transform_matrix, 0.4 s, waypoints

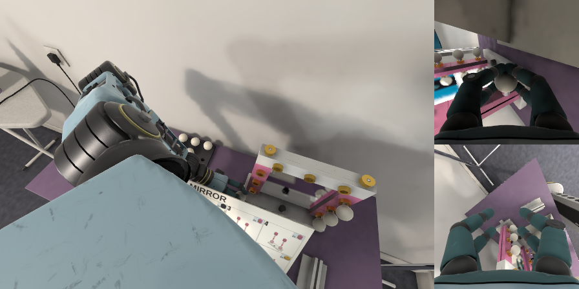R 463 -260 1058, 0 0 -100, -100 9 0, 39, tips 18 -27 131, 19 28 131, -19 27 131, -19 -27 131. L 289 177 821, 44 -72 -54, -28 46 -84, 0, tips 19 4 130, 19 -8 131, -19 -21 130, -19 19 131. Base. Head 52 56. Camera 96 56 1479, 34 44 -83, 79 -61 0
right matrix: -0.090 -0.996 -0.005 0.463 -0.996 0.090 -0.003 -0.260 0.003 0.005 -1.000 1.058; gripper: 0.039; thumb: 0.018 -0.027 0.131; index: 0.019 0.028 0.131; middle: -0.019 0.027 0.131; ring: -0.019 -0.027 0.131
left matrix: -0.856 -0.278 0.437 0.289 -0.518 0.463 -0.719 0.177 -0.003 -0.842 -0.540 0.821; gripper: 0.000; thumb: 0.019 0.004 0.130; index: 0.019 -0.008 0.131; middle: -0.019 -0.021 0.130; ring: -0.019 0.019 0.131
base: 0.000 0.000 0.000
head: 0.909 0.978

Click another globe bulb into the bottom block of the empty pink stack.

right matrix: -0.090 -0.996 -0.005 0.464 -0.996 0.090 -0.003 -0.260 0.003 0.005 -1.000 1.058; thumb: 0.018 -0.028 0.131; index: 0.019 0.027 0.131; middle: -0.019 0.028 0.131; ring: -0.019 -0.028 0.131
left matrix: -0.842 -0.279 0.462 0.301 -0.539 0.466 -0.701 0.147 -0.020 -0.840 -0.543 0.809; thumb: 0.018 -0.003 0.127; index: 0.019 0.005 0.124; middle: -0.019 -0.009 0.127; ring: -0.019 0.006 0.126
head: 0.906 0.978
